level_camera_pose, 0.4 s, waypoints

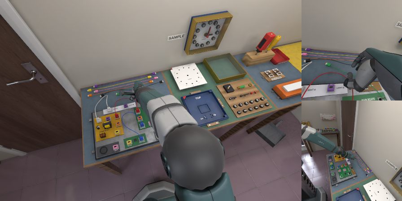R -101 652 444, -43 90 9, 19 0 98, 11, tips 17 29 106, 17 65 108, 7 44 74. Base. Head 77 58. Camera 743, 0 85 52, 100 0 0
R475663361457590509519500598011t500500500i500500500m500500500 B500500500 E500500

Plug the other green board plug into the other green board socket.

R451683376456590506512499599011 E499500
